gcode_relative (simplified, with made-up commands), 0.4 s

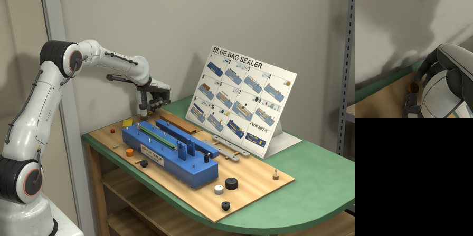R 738 374 7, 2 1 -100, 86 51 2, 17, tips 24 40 154, 24 94 156, 9 62 105, -14 57 94, -30 56 85. Base. Camera -321 -1293 960, 52 73 -44, 80 -60 -5

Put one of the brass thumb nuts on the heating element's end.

G91 G1 X-0.3 Y0.1 Z-0.4 A-0.3 B0.1 C-0.1 S9.6
M100 (thumb) -0.1 6.9 0.0
M100 (index) -0.4 -4.6 -0.3
